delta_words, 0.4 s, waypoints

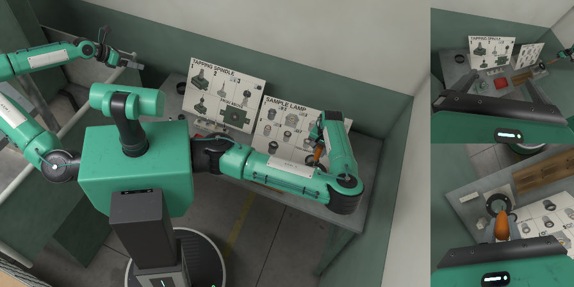R 426 1186 816, 1 100 -1, -82 1 57, 25. L -334 938 1098, 76 58 31, 53 -27 -80, 110. Base. Camera 2283, -1 81 59, 100 1 0

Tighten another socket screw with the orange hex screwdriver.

R left 4 near 4 ccw 9 close 25 L up 1 tipaway 0 B500500500
